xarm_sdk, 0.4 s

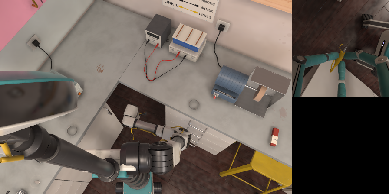R 379 -24 649, 4 -1 -100, -95 31 -4, 11, tips 0 -10 200, 10 9 199, -10 9 200. Base. Camera -95 -224 2282, 38 7 -92, 0 -100 -8
arm.set_servo_cartesian([379.3, -24.3, 648.7, -177.4, 0.0, -108.1])
arm.set_gripper_position(56)
arm.move_thumb(0.0, -10.0, 200.4)
arm.move_index(9.8, 8.7, 199.5)
arm.move_middle(-9.7, 9.0, 199.7)
base.move(0.0, 0.0, 0.0)

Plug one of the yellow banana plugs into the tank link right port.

arm.set_servo_cartesian([388.5, -25.5, 758.3, -174.7, -0.2, -107.1])
arm.set_gripper_position(0)
arm.move_thumb(0.0, 8.5, 194.0)
arm.move_index(9.7, -3.1, 197.4)
arm.move_middle(-9.4, -3.3, 197.8)
base.move(0.0, 0.2, 0.0)
